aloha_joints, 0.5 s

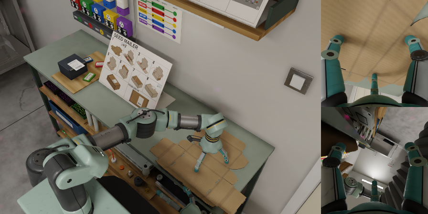R joints 32 52 -68 124 -96 26 39, 346 -23 33, 13 93 -33, -99 15 3, 142, tips 0 -79 148, 71 41 147, -71 41 147. L joints 81 -2 -92 44 -125 98 77, 616 -6 15, 1 0 -100, 50 87 1, 142, tips 0 82 146, 71 -41 146, -71 -41 146. Torso joints 331. Base. Camera -66 -347 1106, 51 47 -72, 68 -73 0
[1.409, -0.036, -1.613, 0.763, -2.185, 1.705, 1.338, 1.00, 0.000, 0.082, 0.146, 0.071, -0.041, 0.146, -0.071, -0.041, 0.146, 0.561, 0.903, -1.193, 2.157, -1.670, 0.448, 0.680, 1.00, 0.000, -0.079, 0.148, 0.071, 0.041, 0.147, -0.071, 0.041, 0.147, 0.331, 0.000, 0.000, 0.000]

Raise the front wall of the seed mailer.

[1.396, -0.024, -1.614, 0.799, -2.206, 1.676, 1.378, 1.00, 0.000, 0.081, 0.146, 0.068, -0.039, 0.148, -0.070, -0.041, 0.147, 0.726, 0.840, -1.159, 2.126, -1.827, 0.641, 1.152, 1.00, 0.000, -0.086, 0.145, 0.071, 0.041, 0.147, -0.071, 0.041, 0.147, 0.330, 0.000, 0.000, 0.000]
